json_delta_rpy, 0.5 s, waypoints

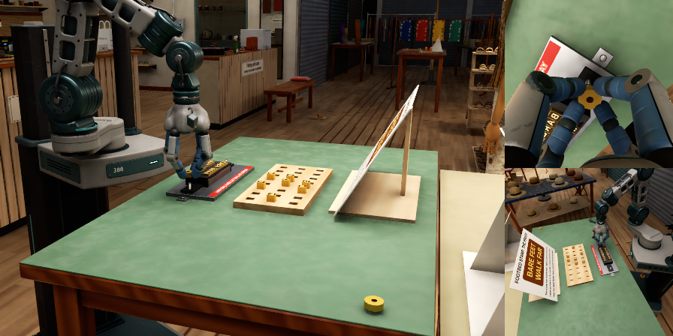R 409 32 62, 0 0 -100, -97 -24 0, 21, tips 0 -18 158, 21 0 157, 0 22 158, -20 0 157. Base. Camera 1358 -717 400, -68 69 -27, 71 70 0

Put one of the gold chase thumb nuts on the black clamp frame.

{"arm": {"position": {"x": 1.4, "y": 1.4, "z": -8.0}, "rotation": {"roll": 0.2, "pitch": 0.2, "yaw": 0.0}, "grip": 0.04, "thumb": {"thumb_x": 0.0, "thumb_y": 8.6, "thumb_z": -3.8}, "index": {"index_x": -11.2, "index_y": 0.0, "index_z": -4.9}, "middle": {"middle_x": 0.0, "middle_y": -13.1, "middle_z": -5.6}, "ring": {"ring_x": 11.6, "ring_y": 0.0, "ring_z": -5.1}}, "base": {"forward": 0.1, "left": 0.0, "turn_left": 0.0}}
